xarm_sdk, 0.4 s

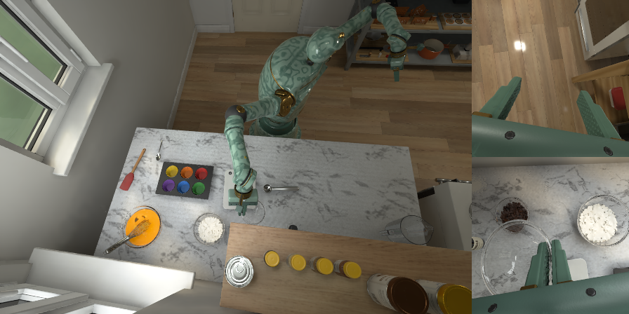R 286 -789 1109, 19 -42 -89, -77 -62 13, 6. L 516 303 1048, 48 6 -87, 16 -99 2, 78. Base. Camera 423 -879 2055, -30 26 -92, 79 60 -8
right.set_servo_cartesian([285.8, -788.9, 1108.7, 171.8, -26.3, -47.6])
right.set_gripper_position(46)
left.set_servo_cartesian([515.7, 302.7, 1048.0, 179.0, -29.2, 9.4])
left.set_gripper_position(601)
base.move(0.0, 0.0, 0.0)

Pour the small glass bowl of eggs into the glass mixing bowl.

right.set_servo_cartesian([380.4, -738.5, 1093.5, 178.3, -28.4, -44.5])
right.set_gripper_position(11)
left.set_servo_cartesian([515.6, 302.6, 1047.9, 179.0, -29.2, 9.4])
base.move(0.2, 0.1, 0.0)
